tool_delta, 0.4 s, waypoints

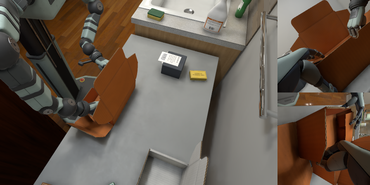R -168 731 333, 43 85 -29, 34 15 93, 0, tips 14 35 104, 17 46 105, 4 43 104, -10 41 101. L -156 720 558, 40 70 -59, -60 69 41, 81, tips 3 7 103, 18 -82 104, 3 -111 100, -12 -107 94. Base. Camera 773, 0 84 54, 100 0 0

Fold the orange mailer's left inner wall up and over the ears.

R500500501500500500500t498525487i500480490m500494497r500497498 L499500501500500500500t503505500i499505501m500500500r500500500
